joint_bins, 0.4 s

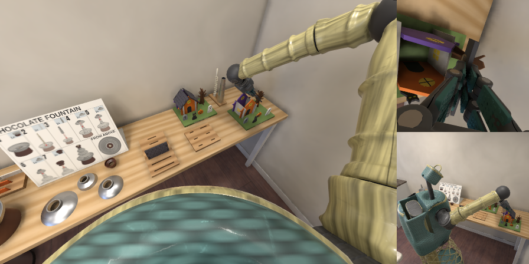R joints 122 27 33 98 75 73 39, 857 -337 169, 33 -62 -71, 34 -62 71, 5. Torso joints 674. Base. Head -1 51. Camera 126 -2 697, 63 -1 -78, -2 -100 0

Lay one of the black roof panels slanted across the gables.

124 126 127 128 124 127 135 0 128 128 128 128 128 128
